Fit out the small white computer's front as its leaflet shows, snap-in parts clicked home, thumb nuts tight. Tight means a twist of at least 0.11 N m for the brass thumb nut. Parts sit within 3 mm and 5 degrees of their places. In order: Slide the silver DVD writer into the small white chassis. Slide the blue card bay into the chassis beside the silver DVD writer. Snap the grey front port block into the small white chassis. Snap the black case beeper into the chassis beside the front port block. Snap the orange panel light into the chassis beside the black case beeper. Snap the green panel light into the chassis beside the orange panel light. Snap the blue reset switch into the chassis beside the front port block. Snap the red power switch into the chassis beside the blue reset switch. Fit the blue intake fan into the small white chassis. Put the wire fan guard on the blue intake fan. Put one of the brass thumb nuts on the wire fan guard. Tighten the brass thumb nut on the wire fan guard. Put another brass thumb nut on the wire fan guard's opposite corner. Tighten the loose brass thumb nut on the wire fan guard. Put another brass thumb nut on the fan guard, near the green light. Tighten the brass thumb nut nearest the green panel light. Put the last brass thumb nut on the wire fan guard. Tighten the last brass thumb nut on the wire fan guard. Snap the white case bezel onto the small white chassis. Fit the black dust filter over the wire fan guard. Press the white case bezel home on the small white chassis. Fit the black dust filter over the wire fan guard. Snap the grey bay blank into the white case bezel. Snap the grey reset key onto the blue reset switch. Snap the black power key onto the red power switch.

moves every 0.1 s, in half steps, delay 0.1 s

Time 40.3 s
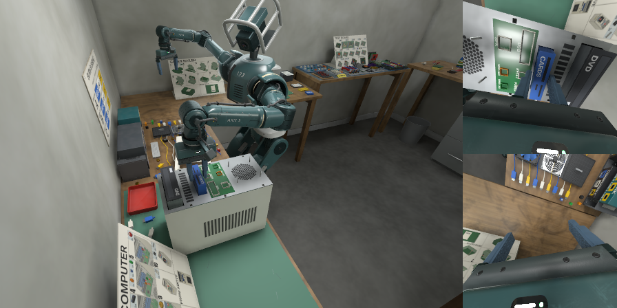C537 R404611600500600500438500422110e454574653 L474621379500600499407500464033e539584413

L479460576
L472490597501504499500
L471512604501504499500e503500500
L472530606501504499500e503500500
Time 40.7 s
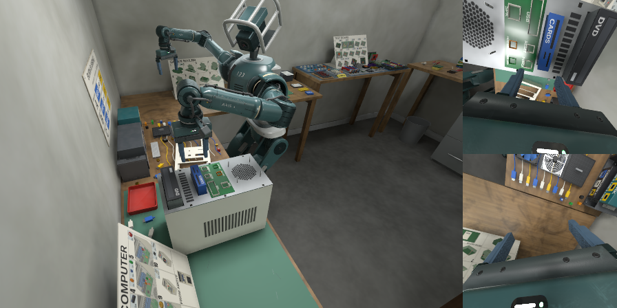C537 R404611600500600500438500422110e454574653 L469614395500600499406500466067e539582413

L472538603500504500500e497502500
L472542600500506500500e489502500
L471544601
L472542603503504500500
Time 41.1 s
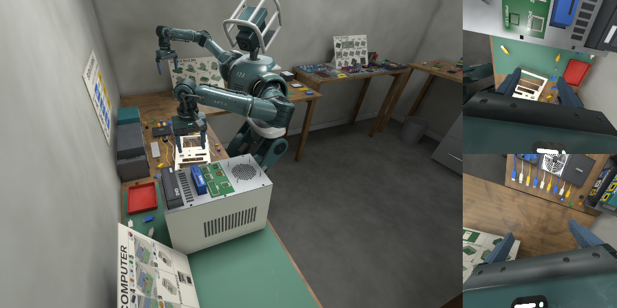C537 R404611600500600500438500422110e454574653 L464622416500600499405500469073e538582413

L472542603503504500500
L472542600503504500500
L471540601500504500500e449492510
L472540600500506500500e447490513
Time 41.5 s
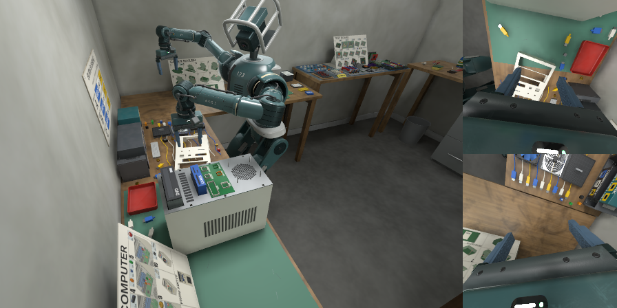C537 R404611600500600500438500422110e454574653 L458630437501600500404501471073e531582414

L474540601e441492516
L472542600501504501500e434498521
L471540601501504501500e429498526
L472540600501504501500e426498532
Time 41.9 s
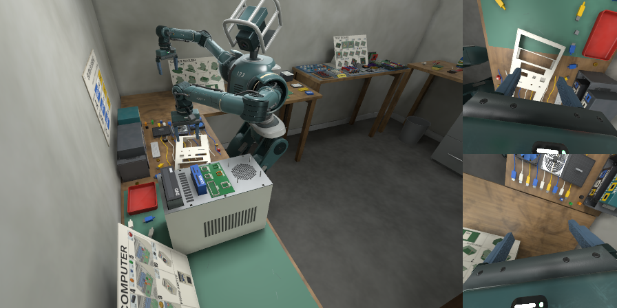C537 R404611600500600500438500422110e454573653 L452639458500600499403500475073e518581418

L472540600500504500500
L472540600500506500500
L472540600
L471540599501504501500e424510555
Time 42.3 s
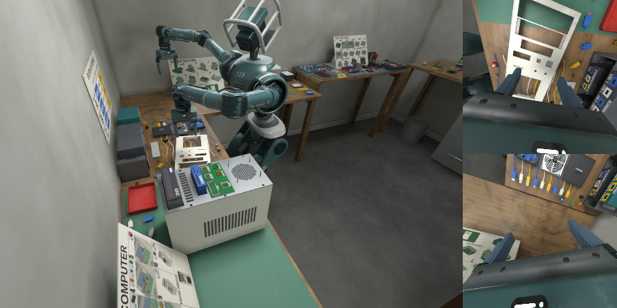C537 R404611600500600500438500422110e454574653 L447647479501600499402500478073e502581426

L472542600501504501500e426510562
L472540600501504501500
L472540600500504500500
L471540601500504500500
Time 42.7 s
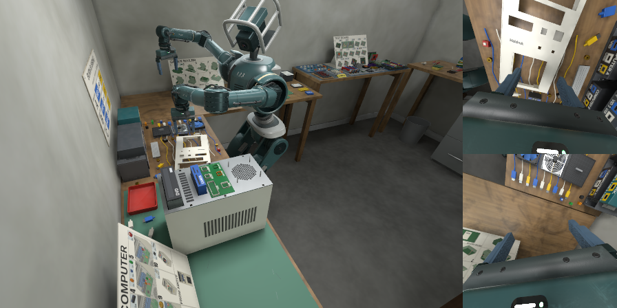C537 R404611600500600500438500422110e454574653 L441656500501600500402500480073e486584438

L471540601501504501500e441524584
L472540600501506501500e449526584
L472540597e454528591
L474538596501504501500e463528586
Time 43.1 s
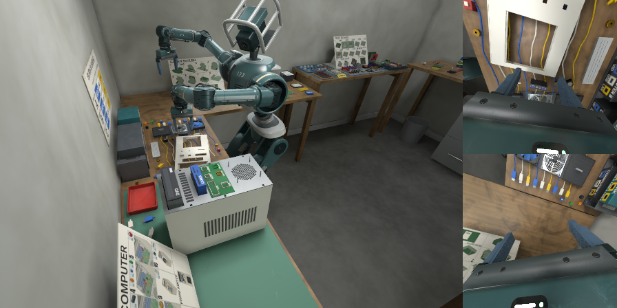C537 R404611600500600500438500422110e454574653 L436664521501600500401501484073e473589456

L476536587501504501500
L484538559
L490538531
L495526509
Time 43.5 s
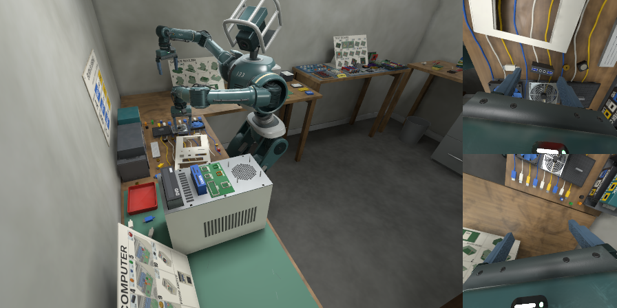C537 R404611601500600500438500422110e454573653 L431672536501600500401501486073e467596472

L499510501
hold
hold
L494524497
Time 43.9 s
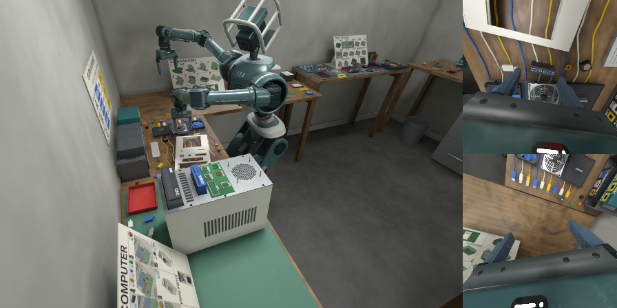C537 R404611600500600500438500422110e454574653 L431674537500600500401500486073e466598474

L490548496
L494556497
L499546499
L499528499
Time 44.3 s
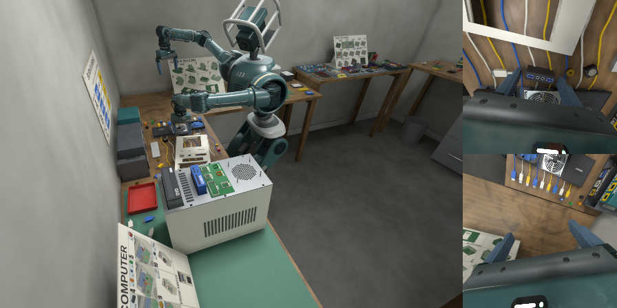C537 R404611600500600500438500422110e454574653 L430683537501600500401501486073e466603475

hold
hold
L500500500499500501473
hold
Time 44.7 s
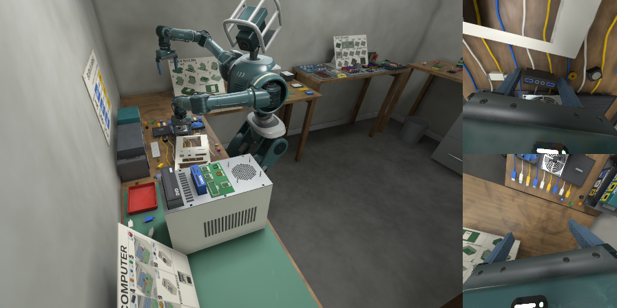C537 R404611600500600500438500422110e454574653 L430686537500600500401500486071e466605475

hold
hold
hold
hold
L500464500e500474494
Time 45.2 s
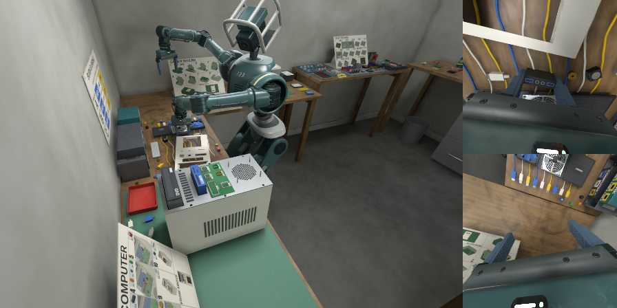C537 R404611600500600500438500422110e454574653 L430686537500600500401500486055e466605476

L503426497e500452486
L506404481500498500500e505440472
L514406461501496499500e514440450
L522424436501482499500
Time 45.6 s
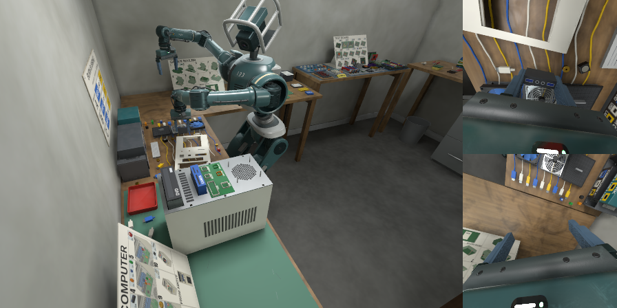C537 R404611601500600500438500422110e454574653 L430674535499600500401499485055e467597473

L530446418499468499500
L535458404499462499500
L536460397500464497500e553466405
L537458393501466499500e561466409
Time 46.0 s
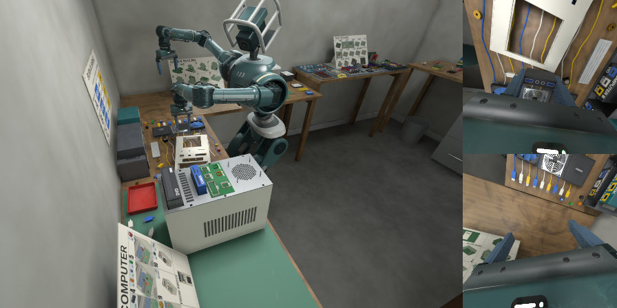C537 R404611600500600500438500422110e454574653 L436660519500600500405499467055e473588456

L537460393499466499500e568468413
L539460394499466499500e572476420
L538460395499466499500e578480425
L535460396500466500500e583482432
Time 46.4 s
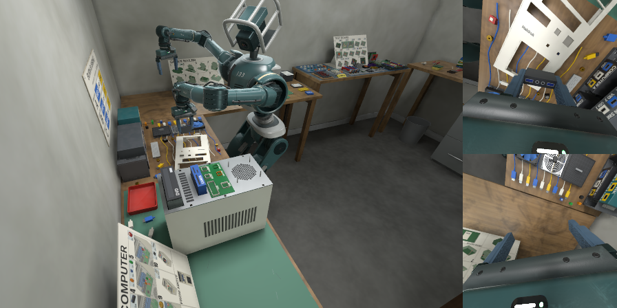C537 R404611600500600500438500422110e454573653 L443652497500600500416500445055e487581438

L535460396501468499500e584488439
L536460397500468497500e587490445
L536460397499468499500e588492453
L536460397499466499500
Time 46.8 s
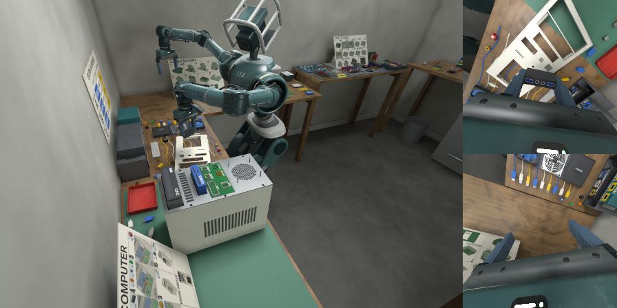C537 R404611600500600500438500422110e454574653 L451643476500600500431501427055e505579424

L538460395500466500500
L536460397500468500500
L536460397499468499500
L535460398499468499500e572504485
